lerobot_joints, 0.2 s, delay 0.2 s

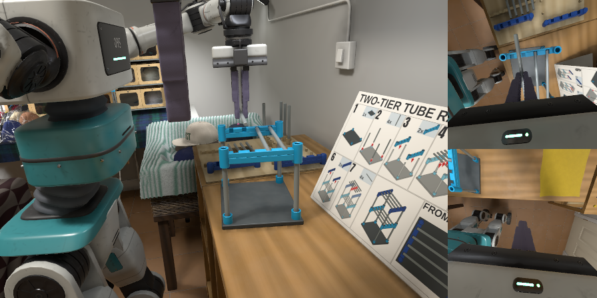R joints 141 80 -105 121 -63 116 -135, 299 -366 341, 0 -1 -100, 0 -100 1, 0. L joints 107 25 -94 103 -74 90 -14, 413 71 238, -1 1 -100, 100 -1 -1, 8. Torso joints 385. Base. Camera 333 -706 406, 4 95 -32, 100 -6 -6
{"right_j1.pos": 141.3, "right_j2.pos": 79.9, "right_j3.pos": -105.1, "right_j4.pos": 120.7, "right_j5.pos": -63.1, "right_j6.pos": 115.7, "right_j7.pos": -134.5, "right_grip.pos": 0, "left_j1.pos": 107.2, "left_j2.pos": 25.5, "left_j3.pos": -94.4, "left_j4.pos": 102.6, "left_j5.pos": -73.9, "left_j6.pos": 90.2, "left_j7.pos": -14.1, "left_grip.pos": 7, "t1.pos": 384.8, "forward.pos": 0.0, "left.pos": 0.0, "turn_left.pos": 0.0}

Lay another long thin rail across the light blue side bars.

{"right_j1.pos": 141.4, "right_j2.pos": 79.8, "right_j3.pos": -105.0, "right_j4.pos": 120.6, "right_j5.pos": -63.0, "right_j6.pos": 115.7, "right_j7.pos": -134.4, "right_grip.pos": 0, "left_j1.pos": 104.4, "left_j2.pos": 17.2, "left_j3.pos": -97.0, "left_j4.pos": 96.9, "left_j5.pos": -76.5, "left_j6.pos": 85.8, "left_j7.pos": -13.3, "left_grip.pos": 0, "t1.pos": 384.2, "forward.pos": 0.0, "left.pos": 0.0, "turn_left.pos": 0.0}
